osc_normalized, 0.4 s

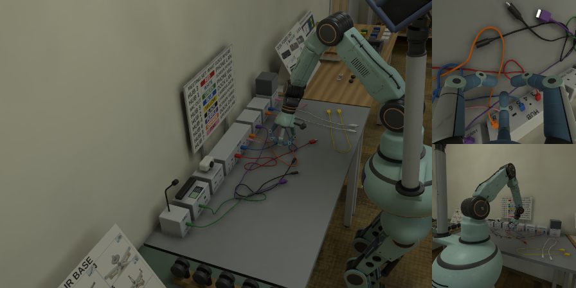R 457 -60 875, 13 36 -92, 73 59 34, 25, tips 0 -20 133, 18 10 133, -18 10 133. Base. Camera -65 1486 1977, 40 -73 -55, -90 -42 -9

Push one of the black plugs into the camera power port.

[-0.119, 0.186, -0.022, -0.101, -0.008, 0.711, 0.64, 0.000, 0.000, 0.000, 0.000, 0.000, 0.000, 0.000, 0.000, 0.000, 0.000, 0.000, 0.000]
